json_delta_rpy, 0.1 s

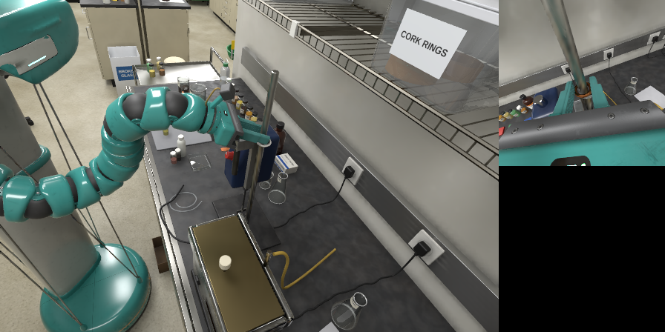R 739 140 1404, 77 53 -36, 57 -82 0, 29. Camera 857 -380 1785, -19 71 -68, 93 36 12

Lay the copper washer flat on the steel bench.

{"arm": {"position": {"x": -0.1, "y": 0.0, "z": 9.5}, "grip": 0.21}}
